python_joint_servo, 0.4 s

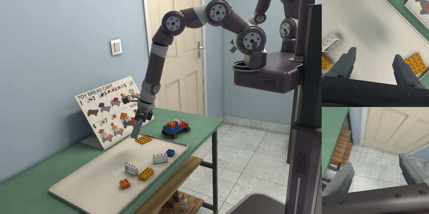R joints 23 10 11 135 120 27 1, 447 -257 383, 67 14 -73, 53 -78 34, 94. L joints 42 48 38 76 -126 9 -50, 399 535 119, 20 36 -91, 75 -65 -9, 76. Torso joints 816. Base. Camera -483 1069 611, 74 -58 -35, -64 -76 -9
right.servo_j([0.401, 0.172, 0.197, 2.362, 2.091, 0.466, 0.017])
right.gripper.move(0.094)
left.servo_j([0.738, 0.843, 0.661, 1.326, -2.192, 0.159, -0.868])
left.gripper.move(0.076)
torso.move(0.816)
base.move(0.000, 0.000, 0.000)

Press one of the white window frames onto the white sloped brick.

right.servo_j([0.400, 0.160, 0.204, 2.355, 2.073, 0.461, 0.037])
left.servo_j([0.796, 0.930, 0.644, 1.304, -2.028, 0.435, -0.548])
torso.move(0.814)
